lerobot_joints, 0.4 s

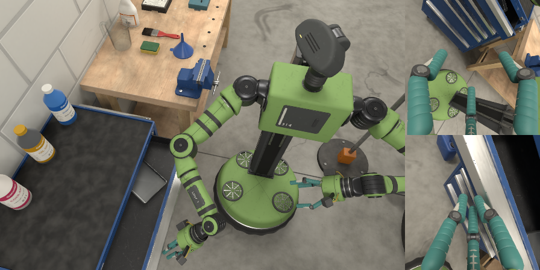R joints 67 41 -83 82 25 -88 -150, 624 -369 910, 44 -63 -64, 10 -68 73, 18. L joints 73 63 -72 137 -79 44 57, 352 29 1068, 7 -82 -57, -22 -57 79, 83. Torso joints 746. Camera 753 -216 2014, -50 -11 -86, -23 97 1
{"right_j1.pos": 67.4, "right_j2.pos": 40.6, "right_j3.pos": -82.5, "right_j4.pos": 81.8, "right_j5.pos": 24.5, "right_j6.pos": -88.4, "right_j7.pos": -150.5, "right_grip.pos": 18, "left_j1.pos": 73.2, "left_j2.pos": 63.1, "left_j3.pos": -72.3, "left_j4.pos": 137.2, "left_j5.pos": -78.6, "left_j6.pos": 43.9, "left_j7.pos": 56.6, "left_grip.pos": 81, "t1.pos": 745.7}

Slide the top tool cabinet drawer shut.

{"right_j1.pos": 66.8, "right_j2.pos": 50.1, "right_j3.pos": -81.4, "right_j4.pos": 75.8, "right_j5.pos": 26.6, "right_j6.pos": -75.9, "right_j7.pos": -157.7, "right_grip.pos": 17, "left_j1.pos": 73.4, "left_j2.pos": 62.9, "left_j3.pos": -72.3, "left_j4.pos": 137.2, "left_j5.pos": -78.8, "left_j6.pos": 44.0, "left_j7.pos": 56.9, "left_grip.pos": 81, "t1.pos": 745.7}
